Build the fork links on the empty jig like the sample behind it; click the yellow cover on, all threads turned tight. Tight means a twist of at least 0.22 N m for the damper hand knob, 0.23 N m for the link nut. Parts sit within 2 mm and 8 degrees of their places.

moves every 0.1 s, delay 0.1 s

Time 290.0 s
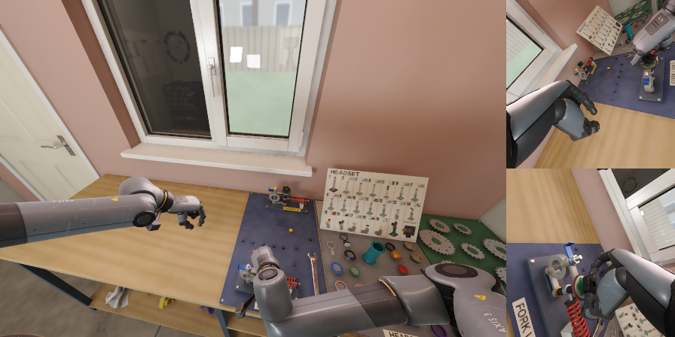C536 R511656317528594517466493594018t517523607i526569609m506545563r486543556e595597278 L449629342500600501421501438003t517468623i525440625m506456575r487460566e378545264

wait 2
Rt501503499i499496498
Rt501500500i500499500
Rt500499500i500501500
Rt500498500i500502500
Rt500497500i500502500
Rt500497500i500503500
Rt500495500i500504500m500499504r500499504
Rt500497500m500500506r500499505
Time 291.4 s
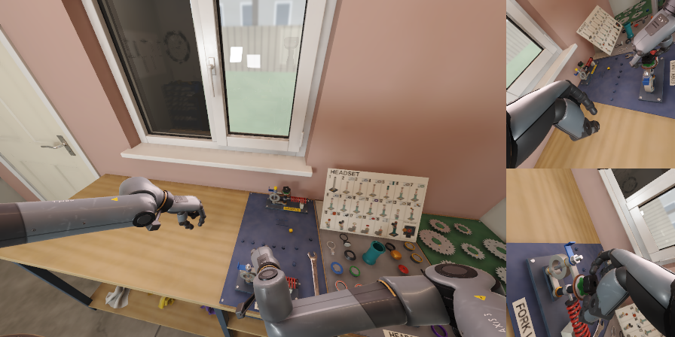C536 R511656317527595515470494595026t517517608i527575609m506544572r487541564e595598277 L449629342500600501421501438003t517468623i525440625m506456575r487460566e378545264

R503500500493531520500t500502500i500499500m500500503r500499503
R503500499495534522500t500501500r500500501
R503500499497527517500
R501499500499513508500
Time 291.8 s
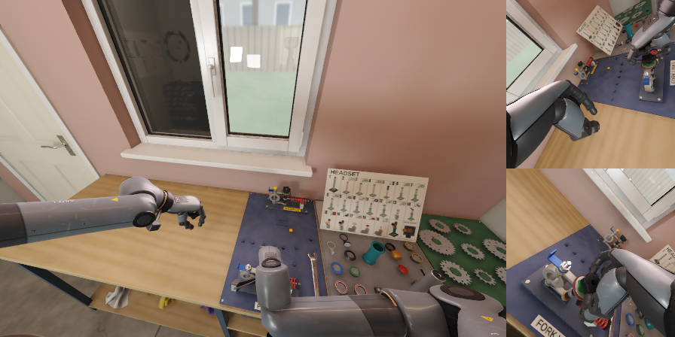C536 R512657316502600501514499599023t517519608i526574609m506544575r487540567e596606270 L449629342500600501421501438003t517468623i525440625m506456575r487460566e378545264

R500500500500503502500
hold
R500500500
R500499498
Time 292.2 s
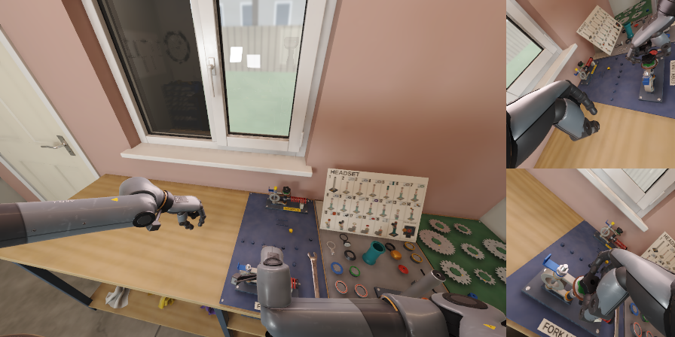C536 R512657316500600500517500599024t517519608i526574609m506544575r487540567e596607269 L449629342500600501421501438003t517468623i525440625m506456575r487460566e378545264

R500499493
R506500490e507497496
R516500489e516493491
R518501500i500496499e516491493
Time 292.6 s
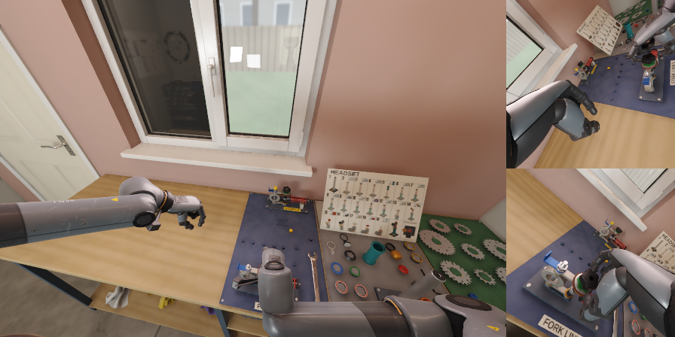C536 R513656314500600501517499599026t517519608i527578610m506544575r487540567e597606268 L450629342500600501421501438003t517468623i525440625m506456575r487460566e379545264

R511501519i500495499e505492503
R498500524
R484500510
R475500500i500501500
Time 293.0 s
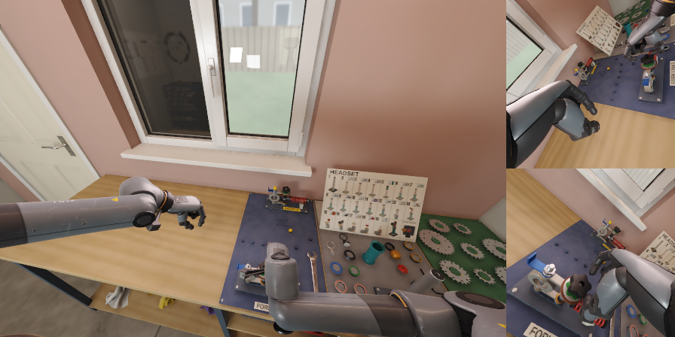C536 R515657320500600500517500599024t516518607i526574609m506544575r487540567e599604269 L449629342500600501421501438003t517468623i525440625m506456575r487460566e378545264

R471499503i500501500
R476499499t505503500
R487500483t504503499e492506501
R503501477
